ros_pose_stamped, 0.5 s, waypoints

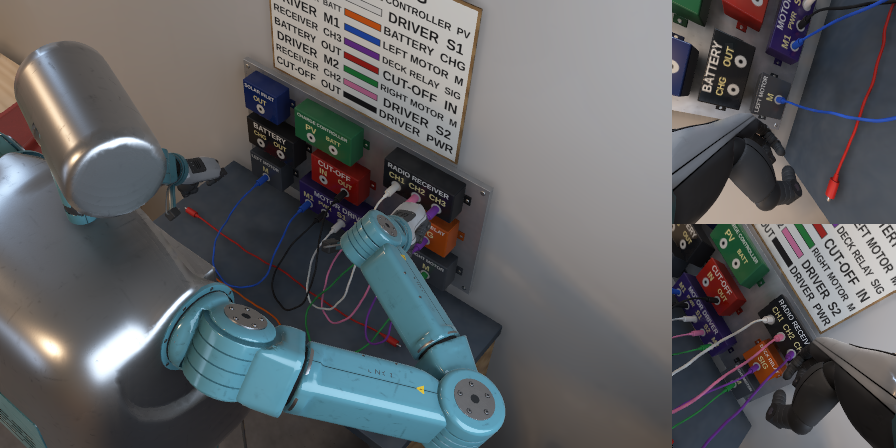R 473 -217 267, 28 -14 -95, 94 25 24, 10, tips 17 29 106, 18 65 108, 6 44 74. L 455 313 84, 18 40 -90, -95 30 -6, 10, tips 17 -29 106, 18 -65 108, 6 -43 74. Base. Camera -295 -671 1308, 52 42 -74, 64 -77 0
right_pose: {position: {x: 0.4731, y: -0.2170, z: 0.2667}, orientation: {x: 0.612, y: 0.775, z: 0.032, w: 0.153}}
right_gripper: {position: 0.0101}
right_thumb: {thumb_x: 0.0175, thumb_y: 0.0292, thumb_z: 0.1064}
right_index: {index_x: 0.0176, index_y: 0.0647, index_z: 0.1079}
right_middle: {middle_x: 0.0060, middle_y: 0.0438, middle_z: 0.0738}
left_pose: {position: {x: 0.4549, y: 0.3133, z: 0.0843}, orientation: {x: -0.584, y: 0.780, z: 0.107, w: 0.196}}
left_gripper: {position: 0.0097}
left_thumb: {thumb_x: 0.0174, thumb_y: -0.0292, thumb_z: 0.1062}
left_index: {index_x: 0.0176, index_y: -0.0645, index_z: 0.1082}
left_middle: {middle_x: 0.0061, middle_y: -0.0433, middle_z: 0.0740}
base: {forward: 0.0000, left: 0.0000, turn_left: 0.000}

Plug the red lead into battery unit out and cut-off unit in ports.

right_pose: {position: {x: 0.4554, y: -0.2990, z: 0.1608}, orientation: {x: 0.678, y: 0.719, z: -0.061, w: 0.142}}
right_thumb: {thumb_x: 0.0174, thumb_y: 0.0294, thumb_z: 0.1064}
right_index: {index_x: 0.0180, index_y: 0.0645, index_z: 0.1080}
right_middle: {middle_x: 0.0057, middle_y: 0.0440, middle_z: 0.0736}
left_pose: {position: {x: 0.4402, y: 0.3217, z: 0.0697}, orientation: {x: -0.682, y: 0.704, z: 0.121, w: 0.158}}
left_thumb: {thumb_x: 0.0173, thumb_y: -0.0293, thumb_z: 0.1061}
left_index: {index_x: 0.0176, index_y: -0.0641, index_z: 0.1081}
left_middle: {middle_x: 0.0059, middle_y: -0.0432, middle_z: 0.0746}
base: {forward: -0.0001, left: 0.0000, turn_left: 0.000}
